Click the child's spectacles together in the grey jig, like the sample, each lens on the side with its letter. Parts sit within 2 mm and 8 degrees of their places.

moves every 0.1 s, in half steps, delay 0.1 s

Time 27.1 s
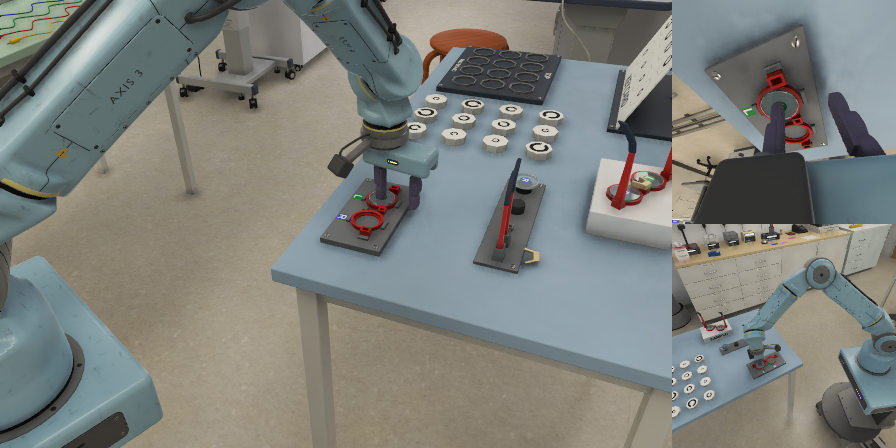C536 R515630442500600500584500446045e477527392

R500534500
hold
hold
R502512500
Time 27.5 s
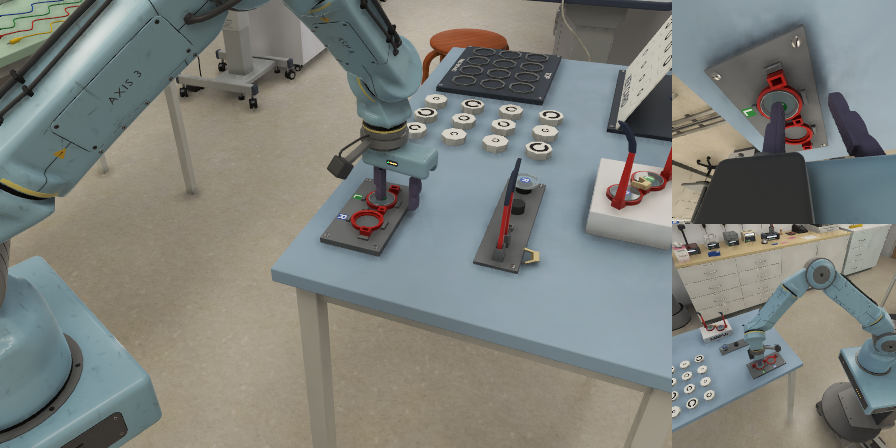C536 R515631442500600501584500446045e477527392

R506492500
R532472504500498498500
R562460510505494497500
R595466516507490496500e534536488
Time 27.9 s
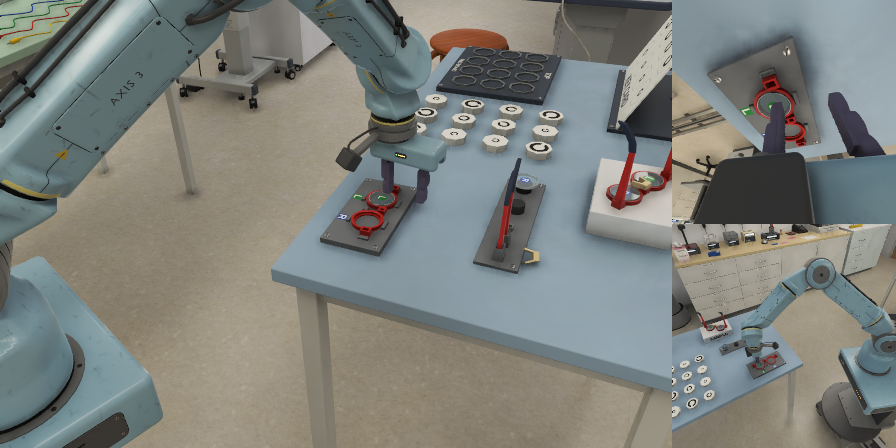C536 R520627443501600501585500447045e477527392

R617474520508490494500
R614480521507490496500
R601486518507490496500
R591492517507492496500
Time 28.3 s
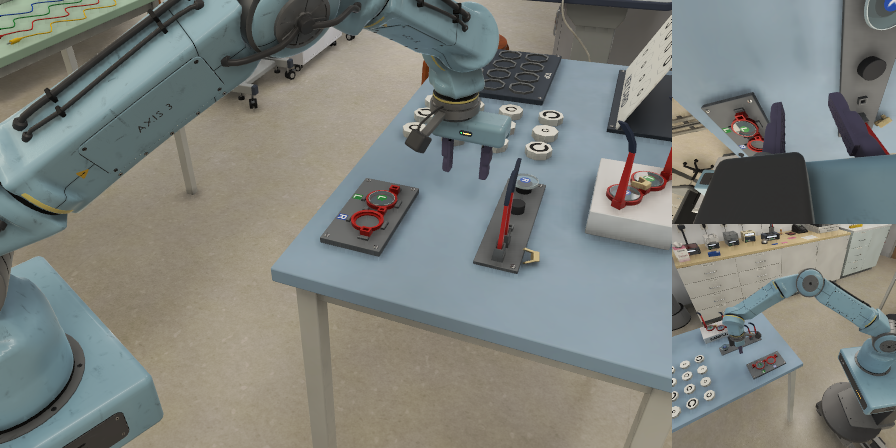C536 R543621447503600506588500453045e485538391

R579496514507494496500
R567504513507494498500
R559506511505494497500
R546512508
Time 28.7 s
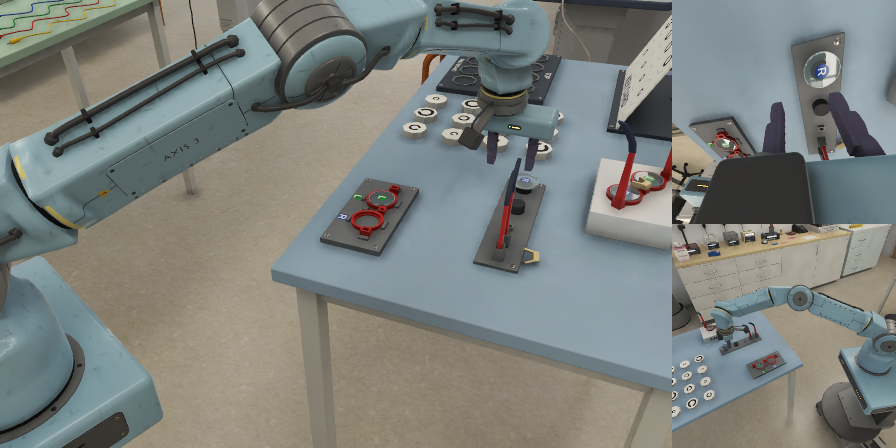C536 R559621450505599511591500458045e491554396

R526516505502498499500
R512512501
R506506501
hold
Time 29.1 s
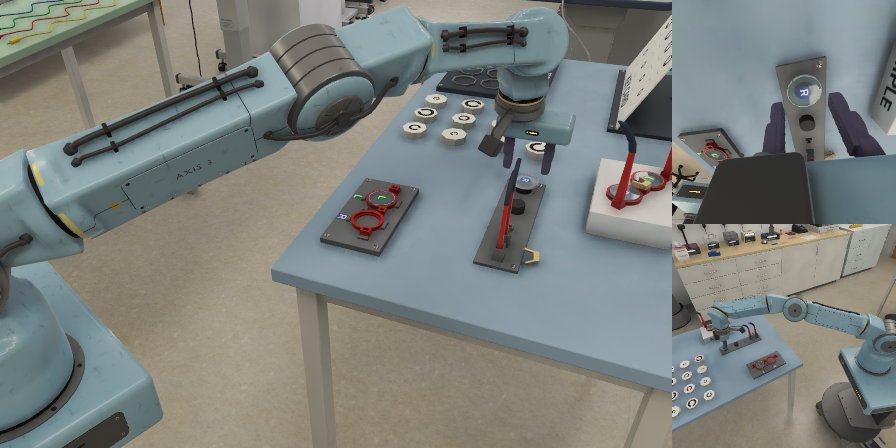C536 R565624451505599513591500460045e493565400

hold
R500500500
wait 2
R502506500502500499500
R502514500507500498500
R502516500507500496500
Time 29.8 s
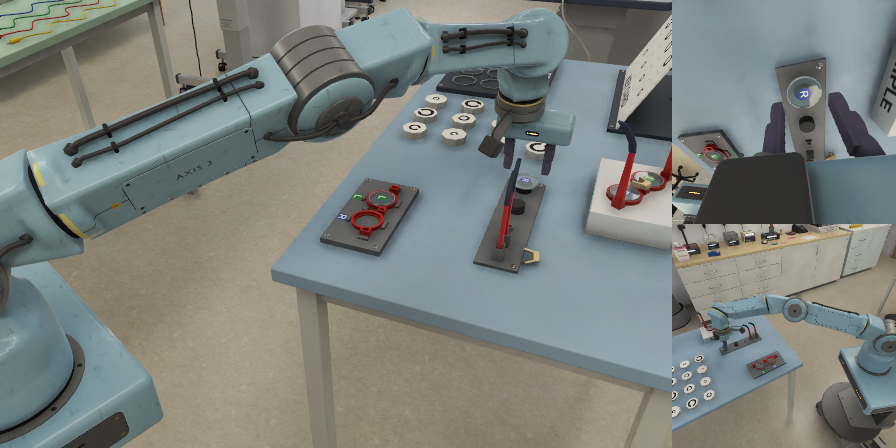C536 R565624451506599513591500459045e493566400

R502514500505502497500
R501514502504502499500
R501514502
R501510502
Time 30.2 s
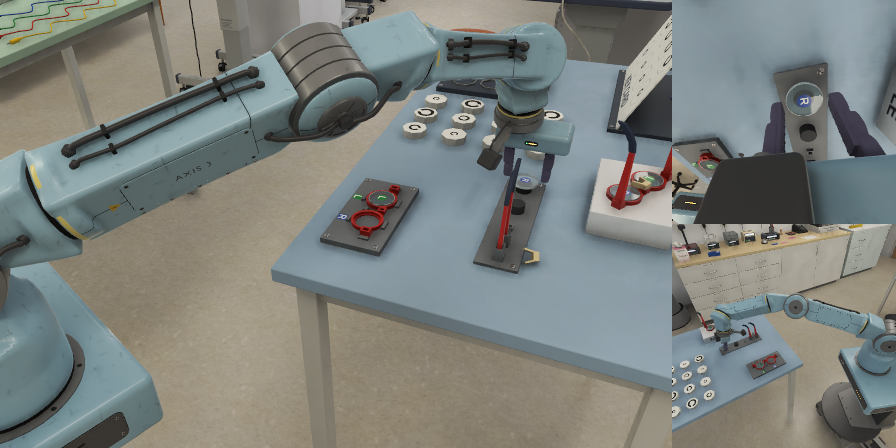C536 R565627451508598518591500459045e494564397

R501508502500500498490
hold
hold
hold
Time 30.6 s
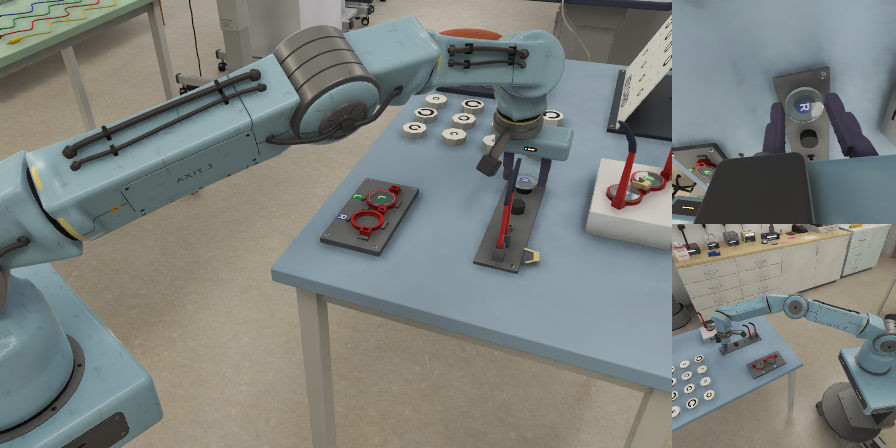C536 R565629451509598518591500459040e494565397

hold
R500500500500500500495
hold
hold
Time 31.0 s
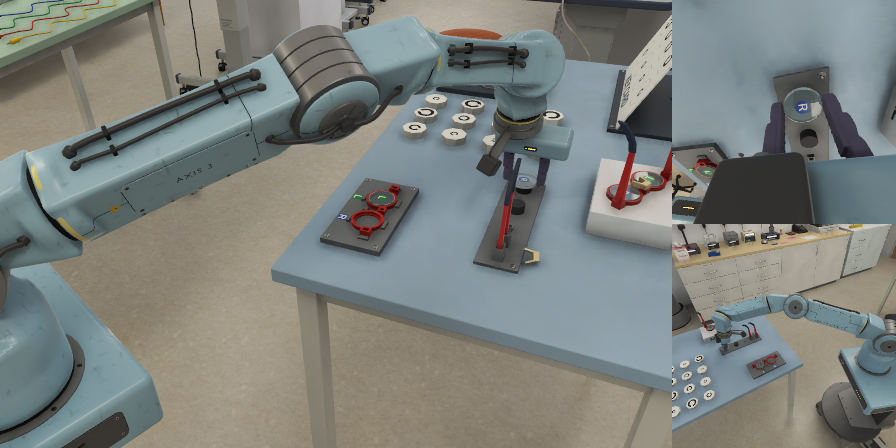C536 R565629451509598518591500459039e494565397

R483490494
R464480489
R447476482
R435486479
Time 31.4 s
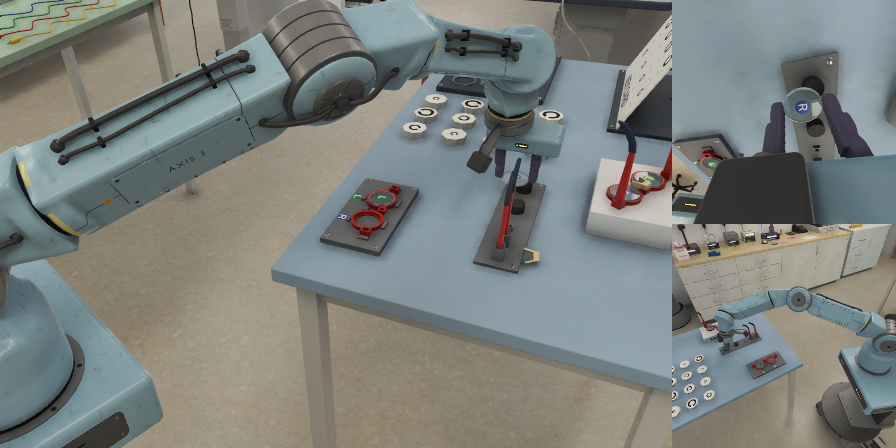C536 R560626450509598518591499458039e493557394

R427490477e479424455
R418490475
R408494472
R398494470500498502500
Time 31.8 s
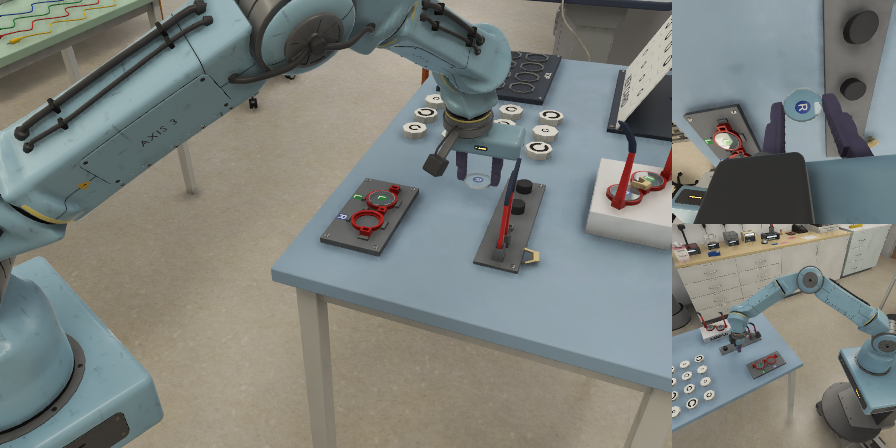C536 R544624444509598519591499458039e488540384

R389496465
R386500462
R385504464
R396510469498500501500
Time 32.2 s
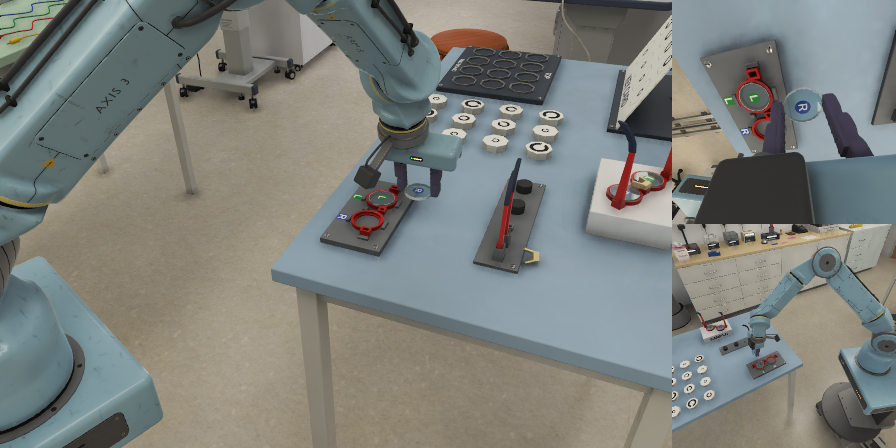C536 R520624437509598519591500459039e478523378

R420514475
R448518485
R475518492
R490514498
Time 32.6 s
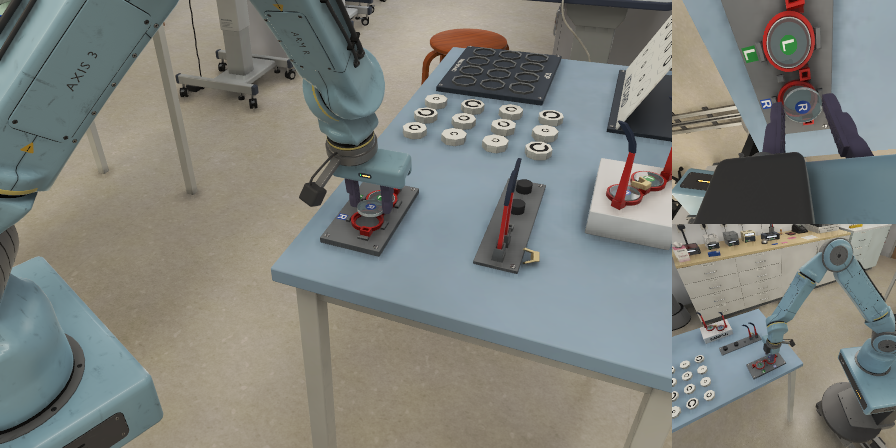C536 R504627432508598518591500459039e470515378

hold
R500502500
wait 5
R500506500
R500510502
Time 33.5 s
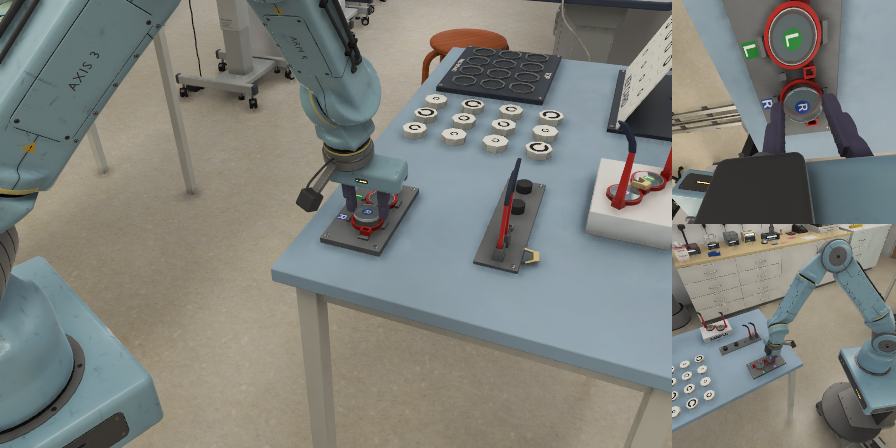C536 R504628432508598518591500459039e470515379

R500510502
R500508500
R500506500
R500506500500500500510
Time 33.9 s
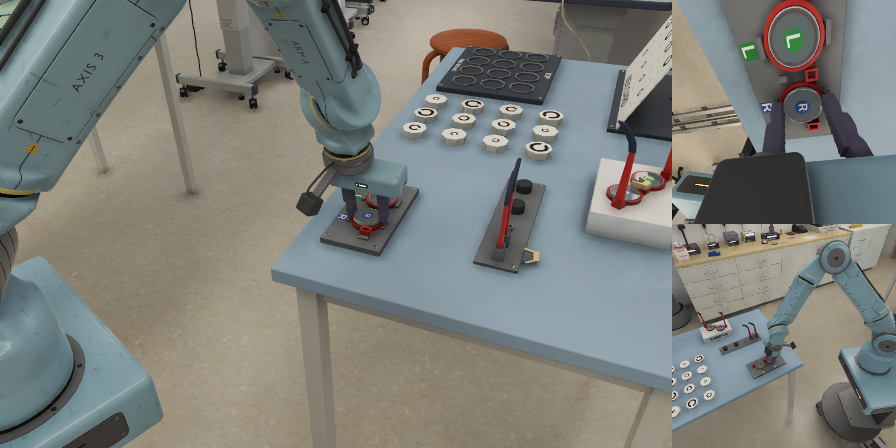C536 R504630432508598518591500459039e471516380

R500502500500500500506
hold
hold
hold
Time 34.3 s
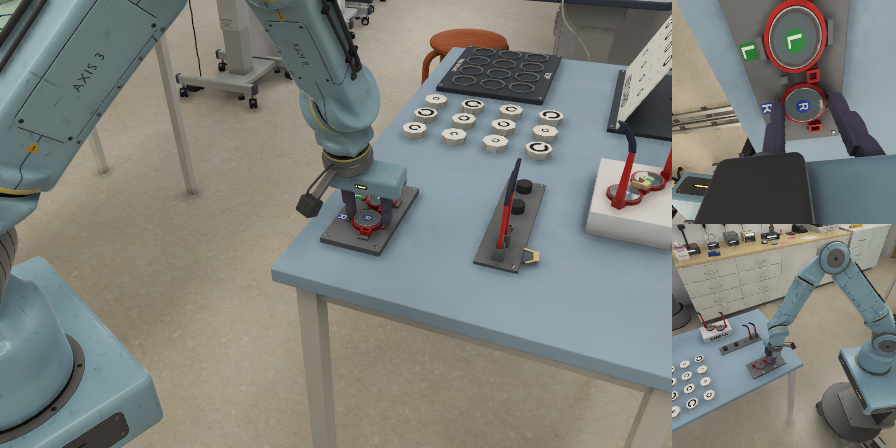C536 R503630432508598518591500459045e471517380

hold
R500500500
R498498501
R498494501
R502490499498500501500
R517492490486500507500
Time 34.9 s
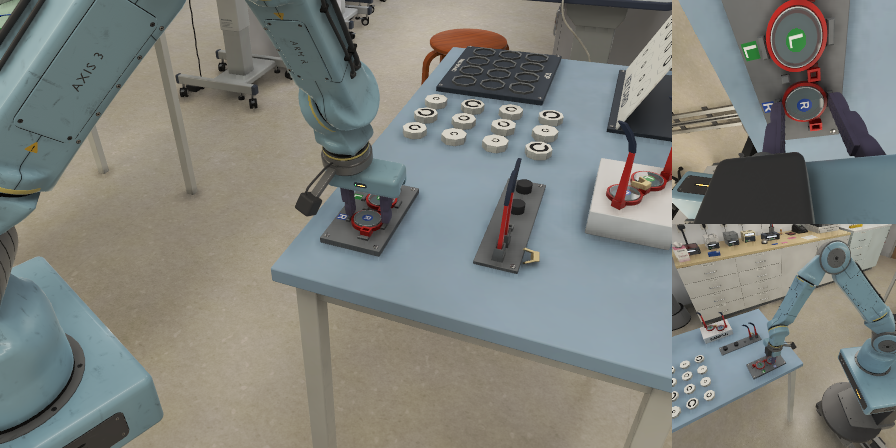C536 R503630432508598518591500459045e471516380

R529498483477500510500
R527506484477500510500
R516510488483500508500
R508516494491500504500e515518506
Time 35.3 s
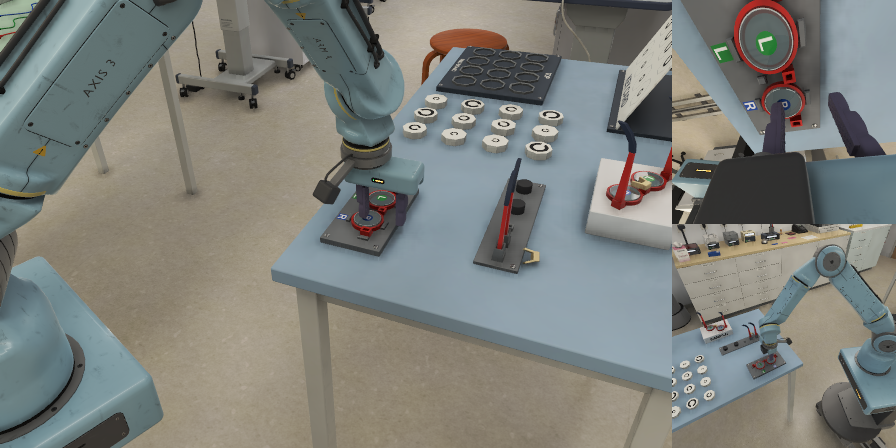C536 R508630429501600503591500459045e473519382

R503520497
R502526499
R502532499
R502532500
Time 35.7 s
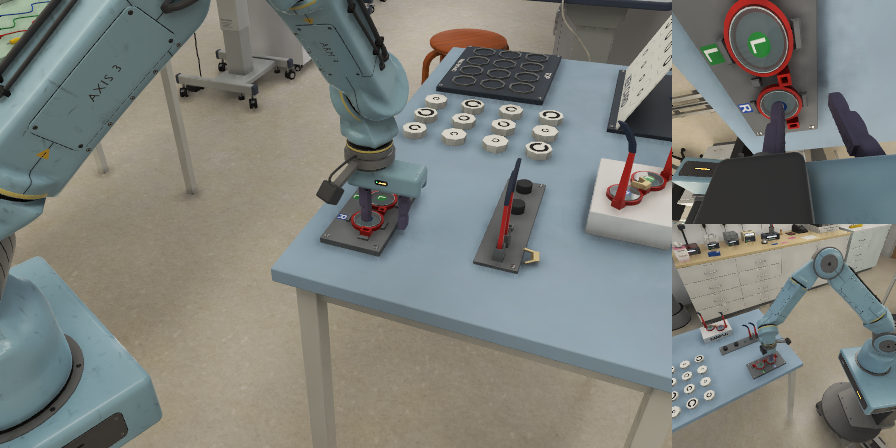C536 R509631429500600501591500459045e475521383

hold
hold
R502512499
R502486499500500500483
R504448499
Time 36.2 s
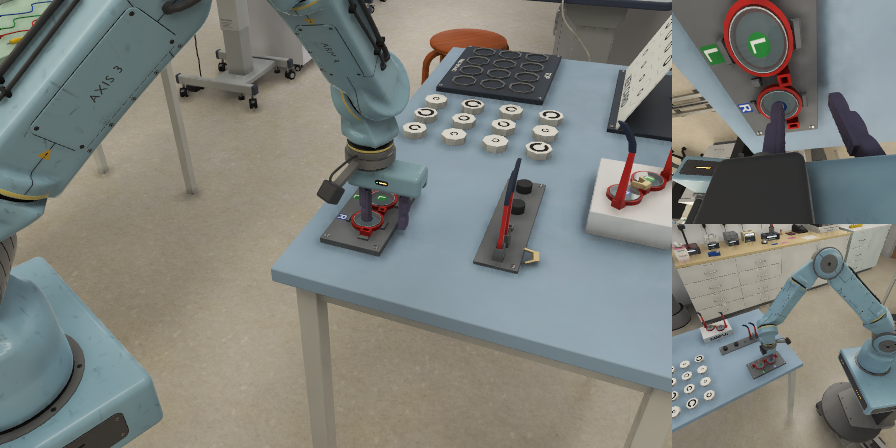C536 R509631429499600500591501459045e475521382

R509414496502498499500
R533412484511492499500
R562420468519486499500
R585430458527482499500
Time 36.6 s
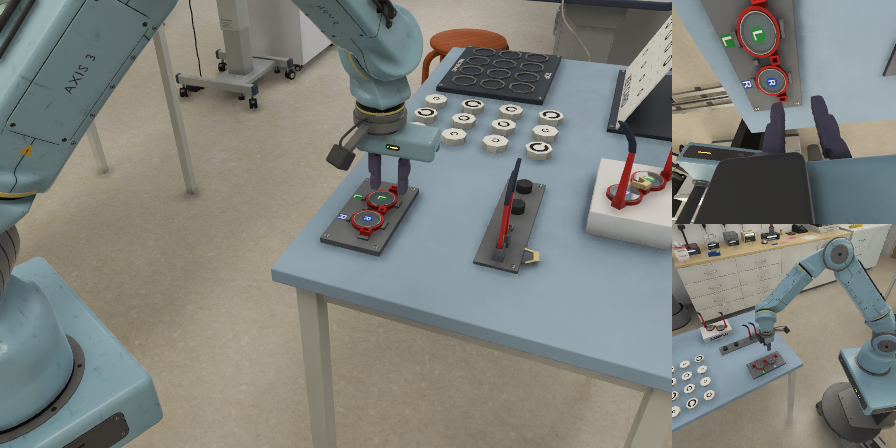C536 R514614426500600506593502463028e470515376

R594440456531478500500
R602450448532476502500
R603462446534474503500e556562411
R602480450534474503500
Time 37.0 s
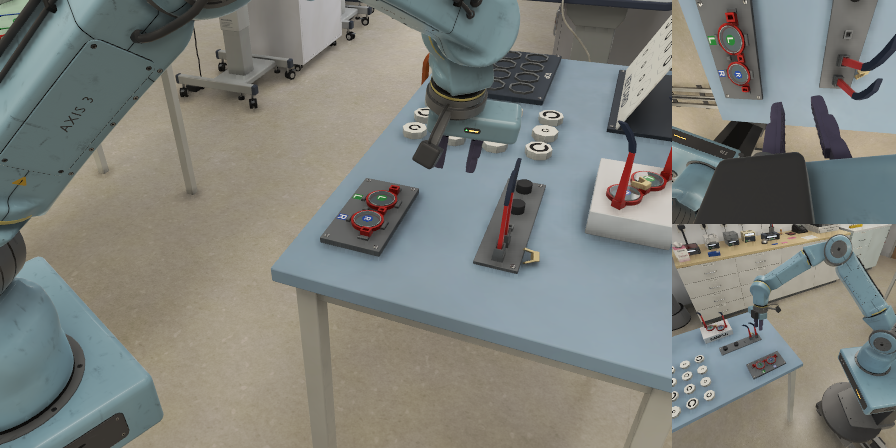C536 R535601416496596528598509480028e476518358

R597500451532476504500
R582524461526480505500
R566546468522482504500
R547574477515486504500
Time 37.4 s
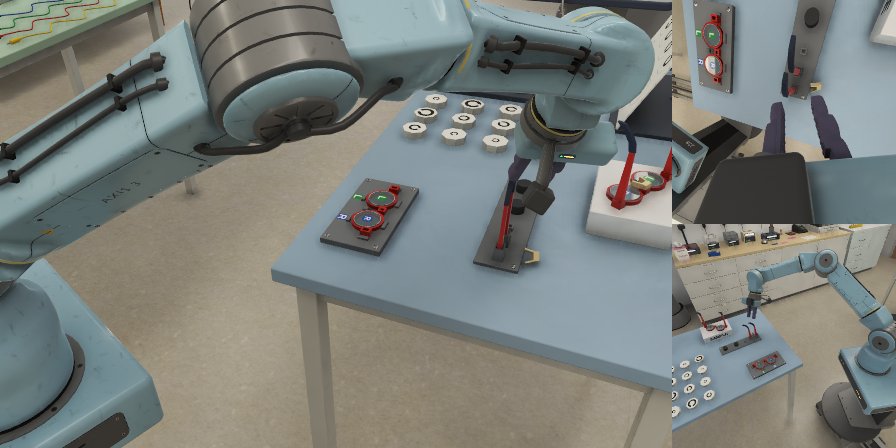C536 R555602406487587547599514500028e489537345

R531594483510492502500
R517594492506496501500
R507578498
R502552500
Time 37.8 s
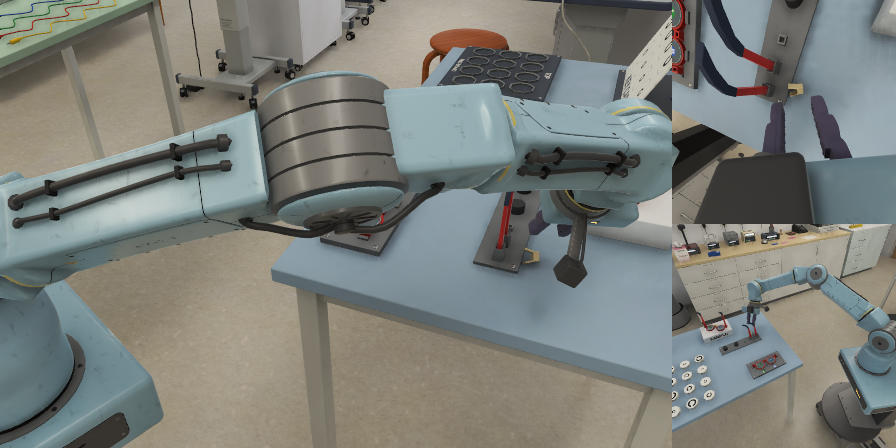C536 R561621403482584552598516507028e497555344

R500530500500500500500
R500512498
R500506500
hold
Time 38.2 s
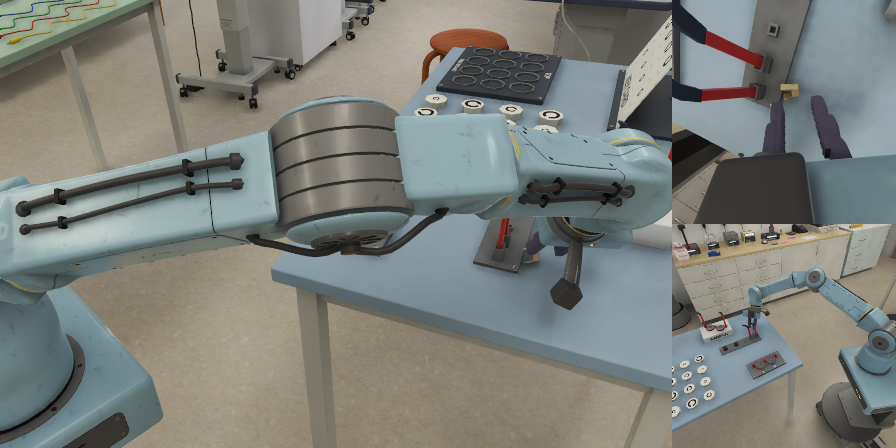C536 R561627402483584552598516507028e499559343

R500500500
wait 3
R497502503498502500500
R494506507494502499500
R493508511494502499500
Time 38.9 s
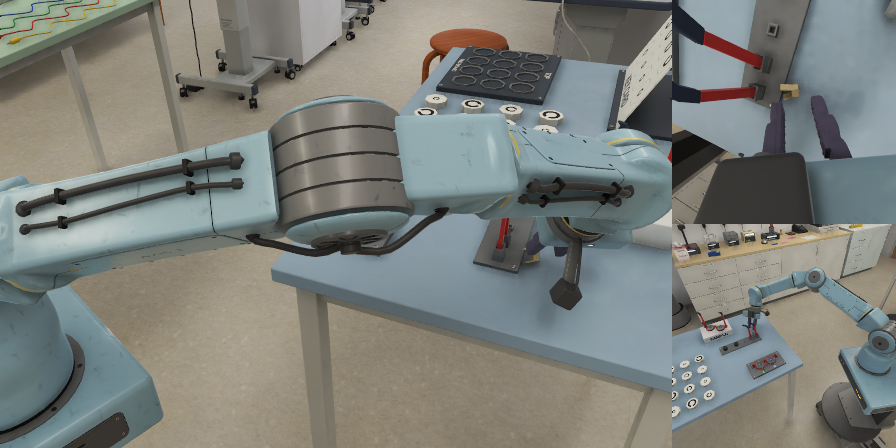C536 R561627403483584552598516506028e499559343

R495510511496502499500
R495516511
R495522513498502500500
R497518512
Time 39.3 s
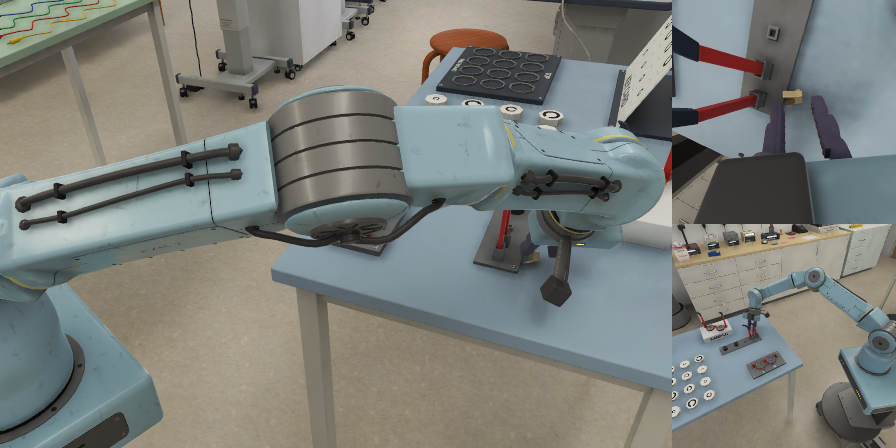C536 R559630405484586549599515505028e499558345

R500508506500500500472
R500504500
hold
hold
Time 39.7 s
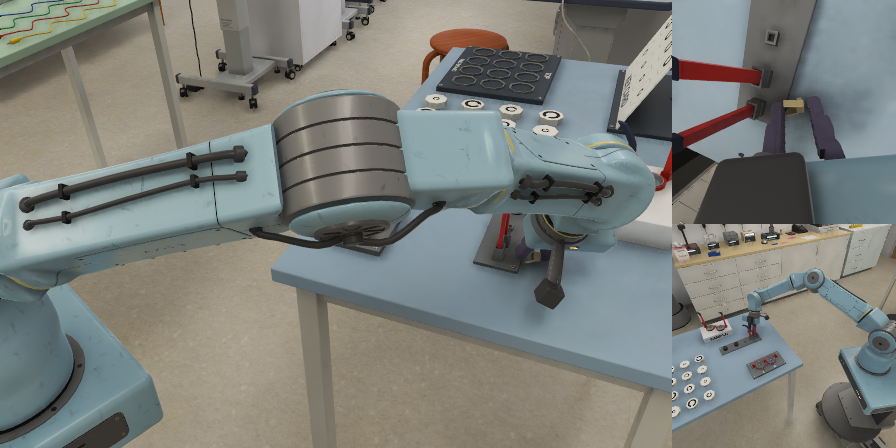C536 R559632407485586549599515504021e499559346

hold
hold
hold
hold
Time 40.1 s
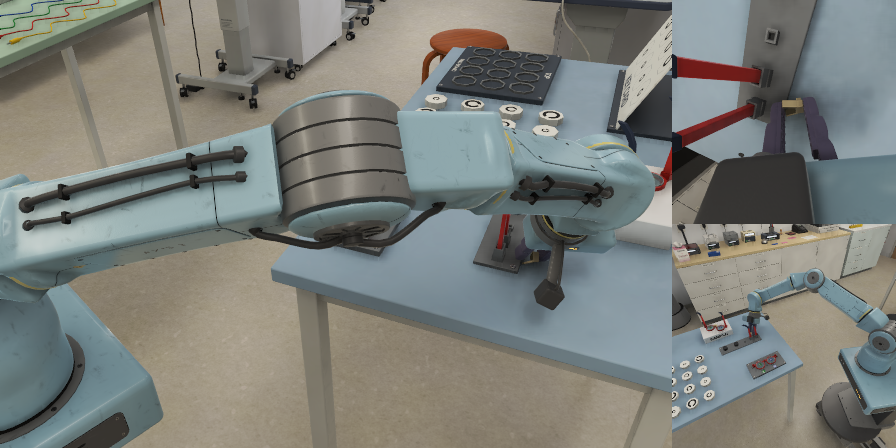C536 R559632407485586549599515504020e499559346

R500486500
R500468500
R500438500
R500412500e487458501
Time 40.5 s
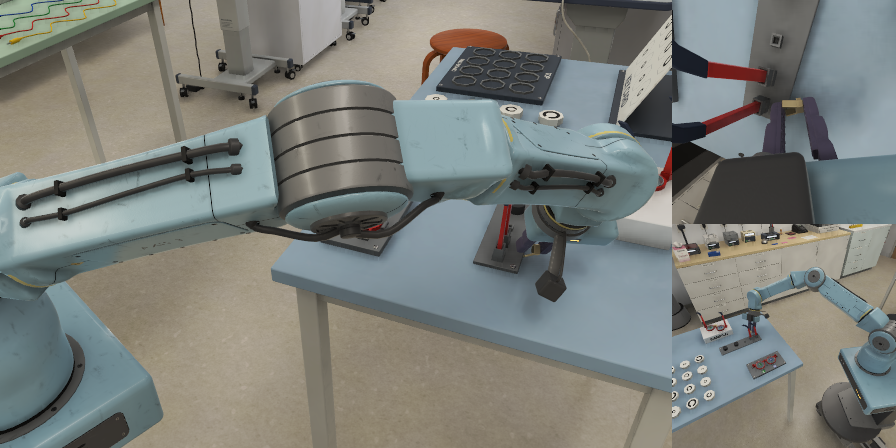C536 R559628406485586549599516504020e499558346

R498390501498500501500e480448507
R495384505496502501500e476440514
R479400517488504499500
R461426525480508499500
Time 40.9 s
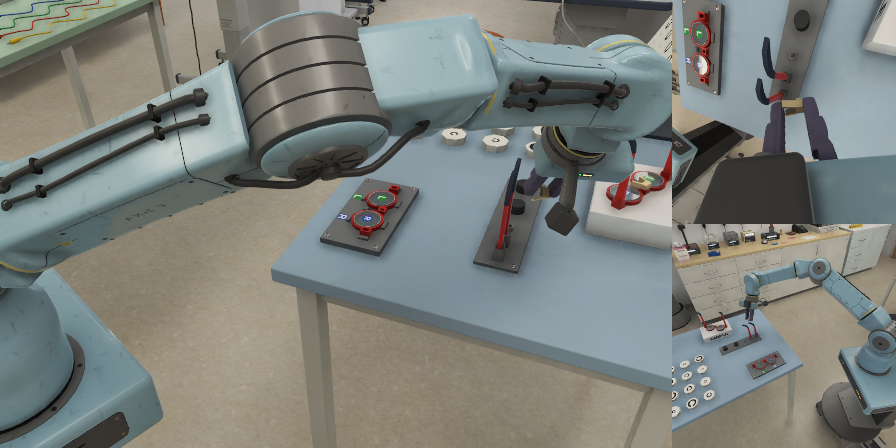C536 R558604407486587547599515502020e494546347

R438456540468516498500
R419482551457520497500
R406508560451522498500
R399526563447524499500
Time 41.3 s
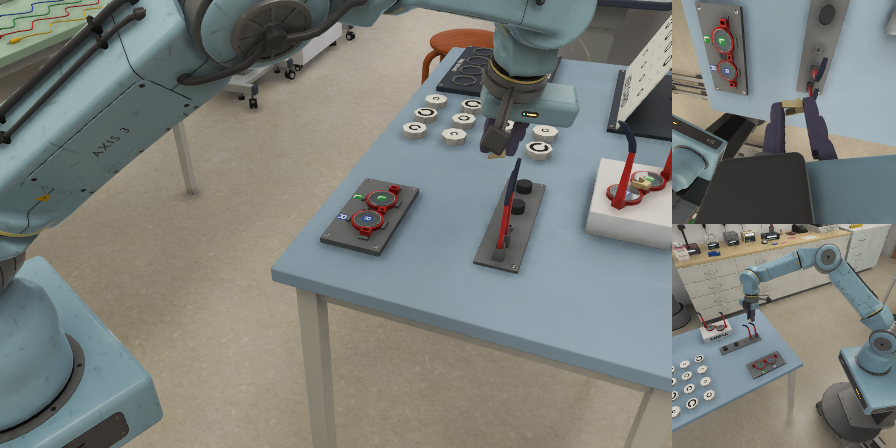C536 R543596417491597523598512486020e484528357

R397540562446522502500e464474606
R400552561449520505500
R409568557453518506500
R417578551457514505500
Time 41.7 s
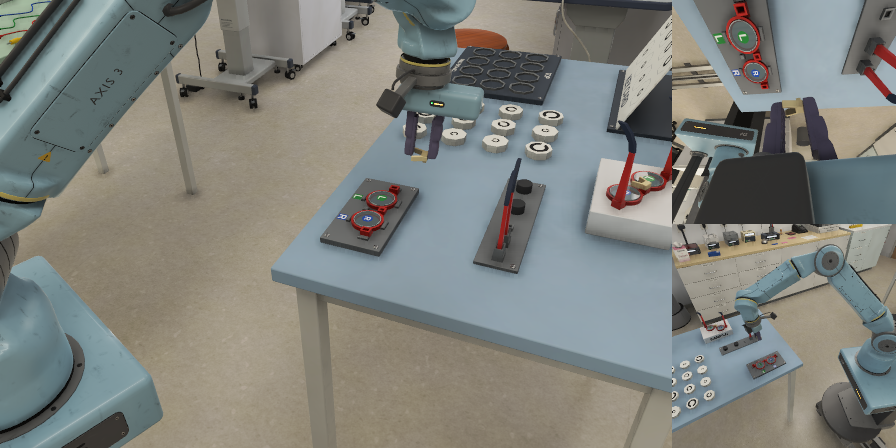C536 R521606430490599487594505466020e475521380

R442580534470510505500
R466576520483506504500
R486554507
R495532503
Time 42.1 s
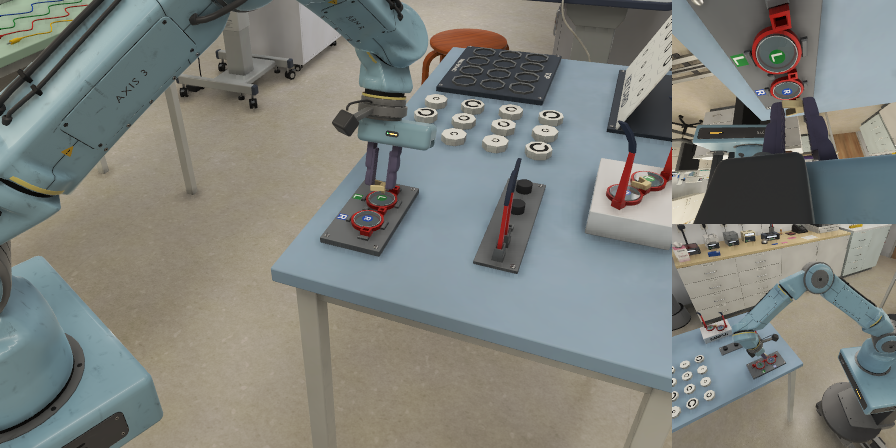C536 R510622437486594468592500460020e476529397

R500514500
R501506502
hold
hold
hold
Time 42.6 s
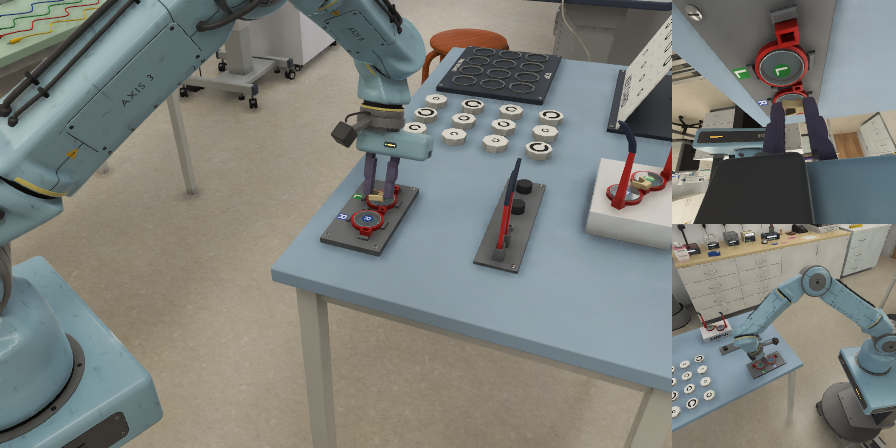C536 R510625437486594469592500460020e477531398

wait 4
R500504498
R500508498
R500510500
R502510500
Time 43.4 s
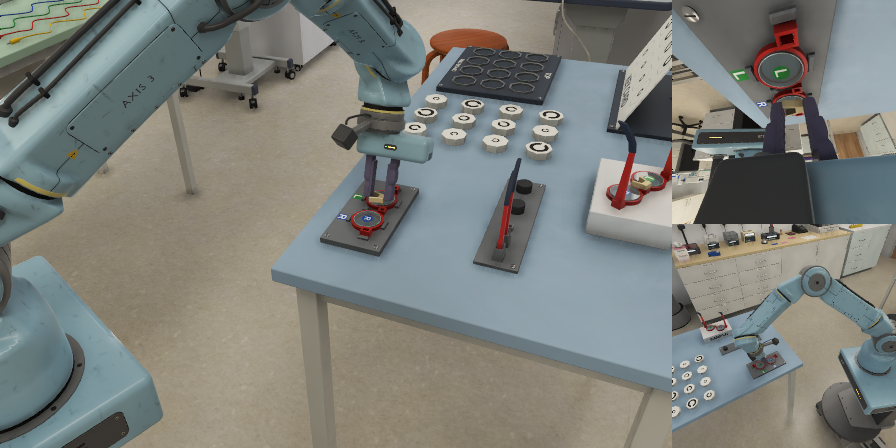C536 R510626437486594469592500460020e477532398

R502510500
R500510500
R498508501
R500508500
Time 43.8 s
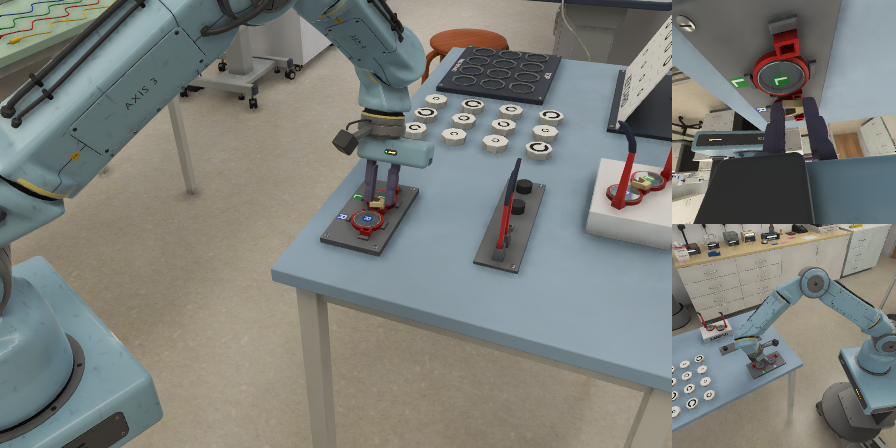C536 R510628437486594469592500460020e478533399

R500508500
hold
R500502500
hold
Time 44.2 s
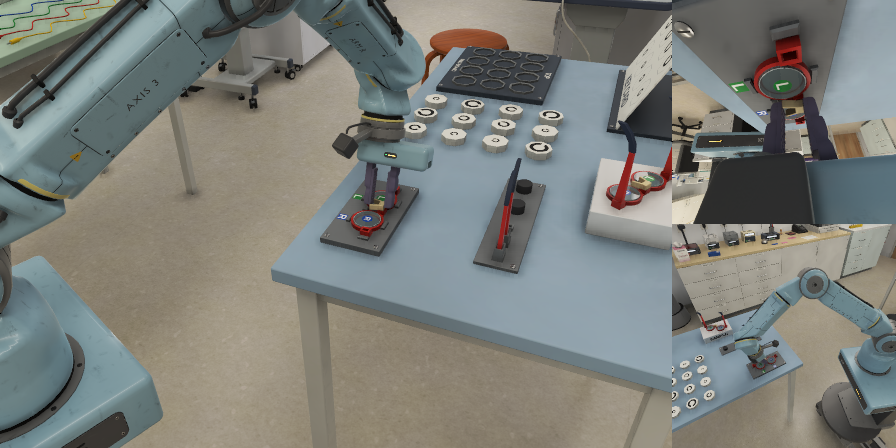C536 R510629437486594469592500460020e478533399

hold
R500508500
R500514500
R500518500
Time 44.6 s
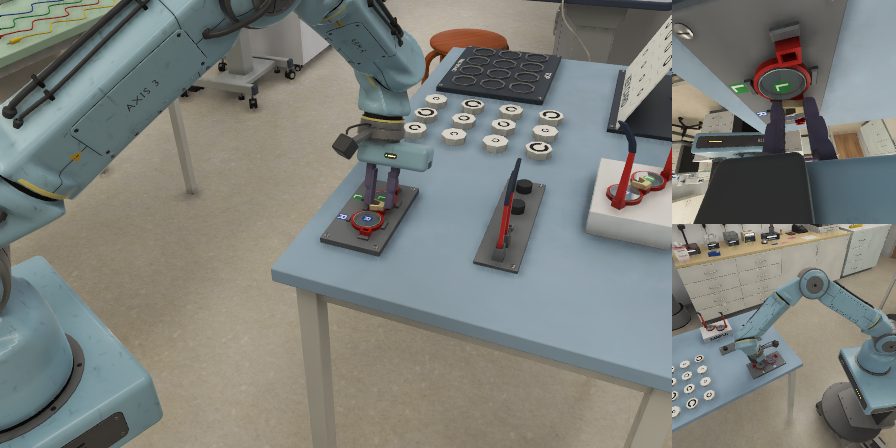C536 R510630437487594468592500460020e479534399

R500522500
hold
hold
R498510500
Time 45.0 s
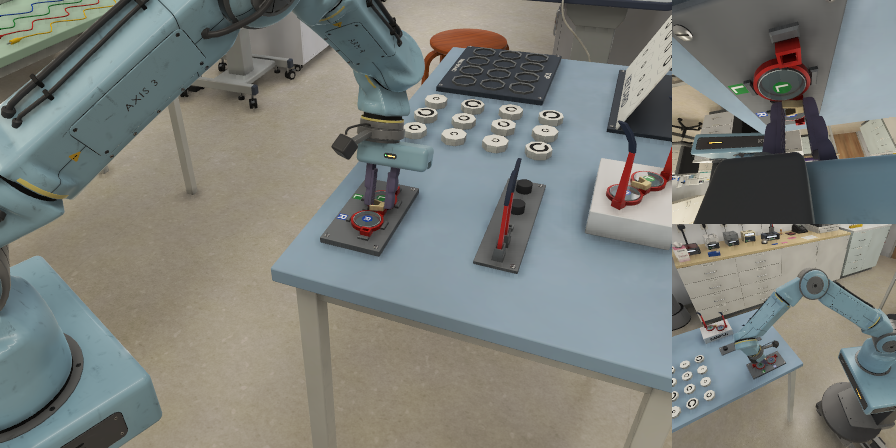C536 R510630437487594468592499460020e478534400

R498498500501500502510e504500491
R498496500500502502507
hold
R502498500
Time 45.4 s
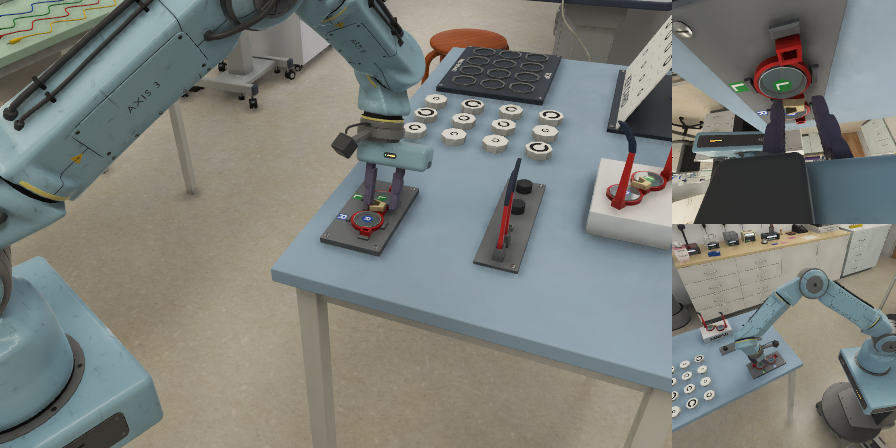C536 R510629437486594468591500459027e479534399

hold
hold
hold
R498498501
R498496501
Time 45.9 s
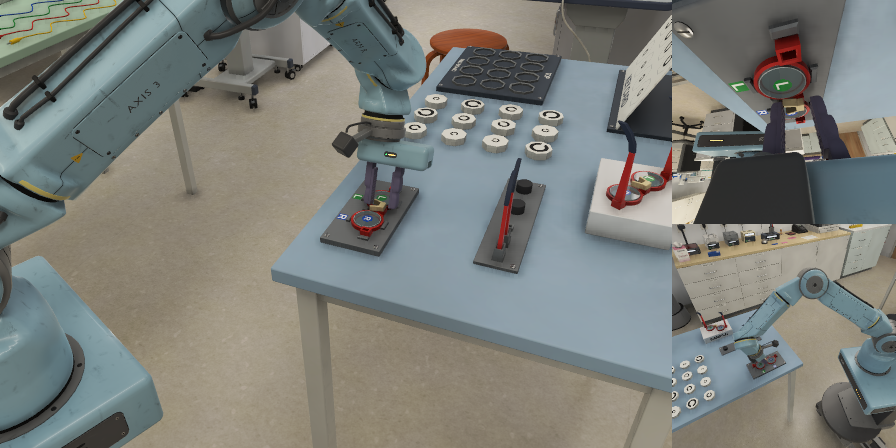C536 R510629437486594468591500459027e479534399

R499486504
R503474503502500500491
R519460490504500499500
R538450473507500496500
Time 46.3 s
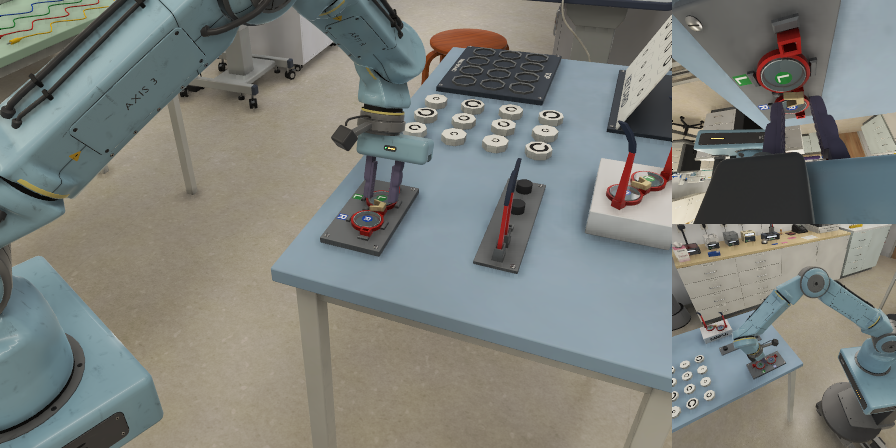C536 R510626438486594469591500459025e478532398

R563440454512500493500
R579438444516500494500
R588438438518500492500
R591440437518500492500
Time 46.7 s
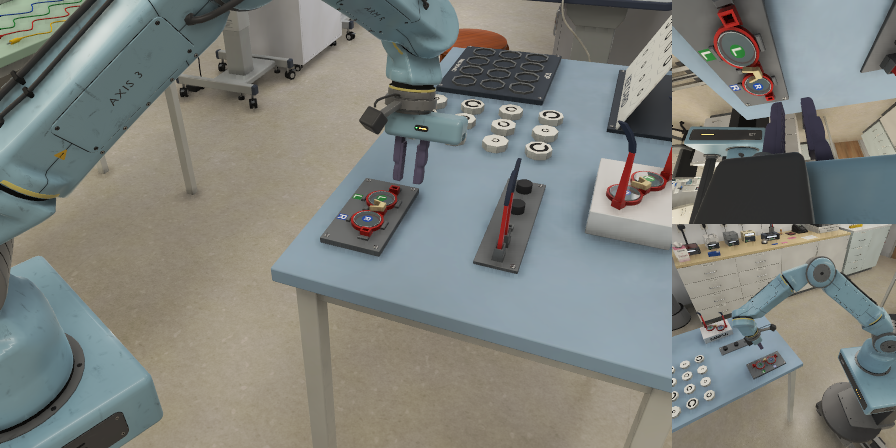C536 R522614429490597477591500459018e477526388

R591444437518500492500e516498438
R588452438518500492500e519506441
R576466445515500491500e518512453
R556482459512502493500
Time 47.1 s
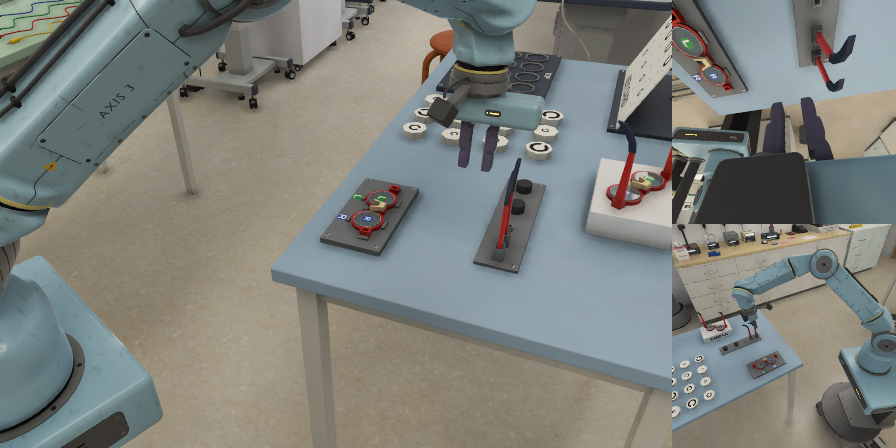C536 R542601415495599491591501459018e481525375

R535498476
R515508489502500499500
R504510499
hold
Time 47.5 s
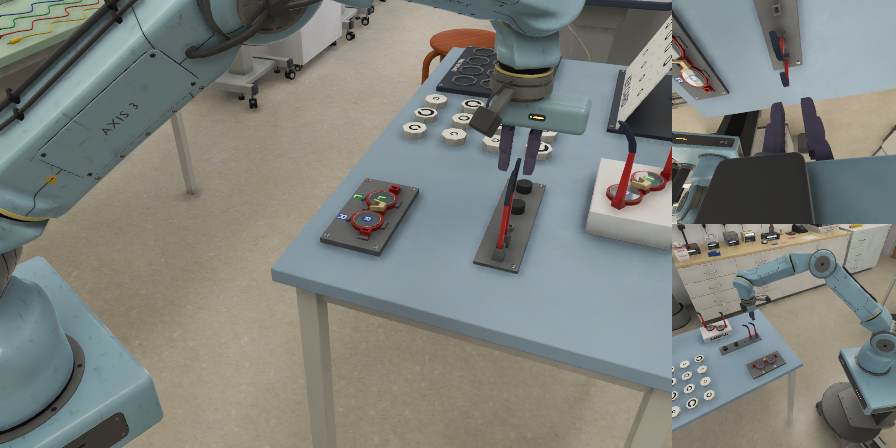C536 R551600409498600496591500459018e483528370

R500502500
hold
hold
hold
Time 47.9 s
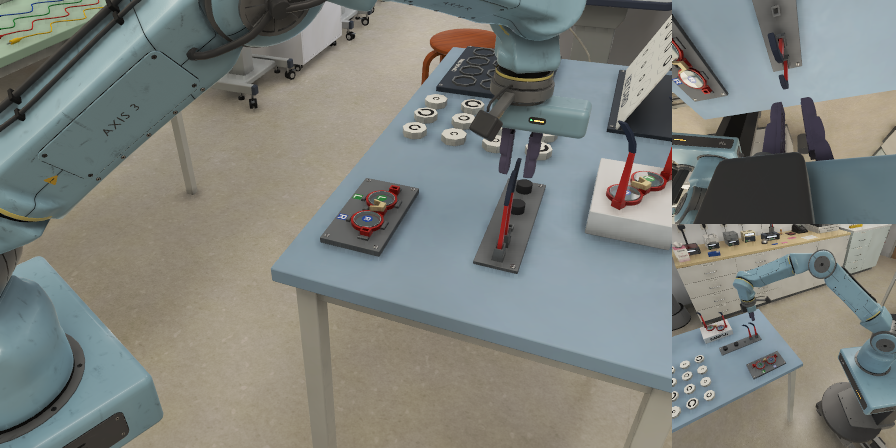C536 R551600409498600496591500459018e484528370

R498506501
R496516501
R496534501
R498550500
R499556498
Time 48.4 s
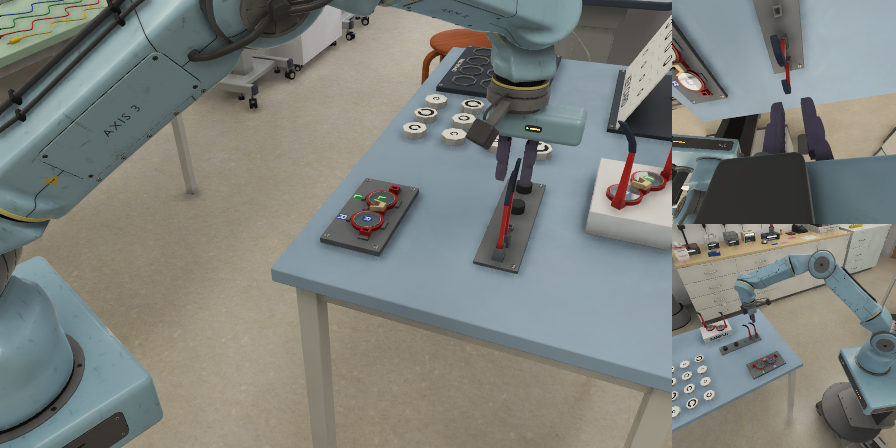C536 R550604409498600496591500459018e484529370

R499552498
R501542496
R505532497
R505518497
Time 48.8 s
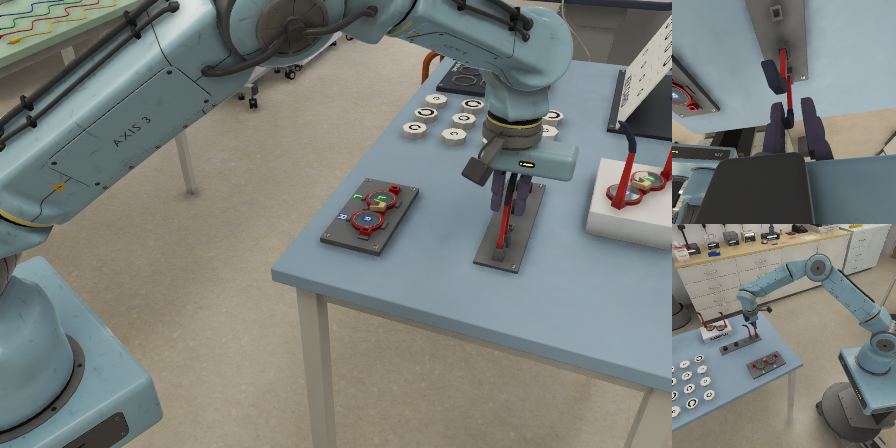C536 R550615409498600496591500459018e487533370

R502508499500500500482
hold
R500502500
hold
